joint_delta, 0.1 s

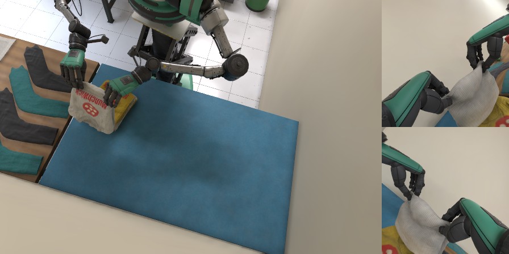R joints 49 51 -52 126 7 -43 58, 550 -55 215, 60 30 -74, 67 31 68, 3, tips 15 34 124, 21 52 126, 4 53 127, -13 48 122, -28 49 109. L joints 61 58 -65 126 3 -42 70, 552 75 215, 61 -28 -74, -67 30 -67, 3, tips 16 -35 125, 21 -53 126, 3 -52 127, -12 -47 122, -28 -49 109. Torso joints 245. Base. Camera 802 483 1031, -35 -8 -93, -45 89 9

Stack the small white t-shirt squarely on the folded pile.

R475503503512468503511497t503530487i499480491m501489494r500499500l500500500 L479507503514476499514497t502468485i498520492m502513493r500500500l500500500 B500500500
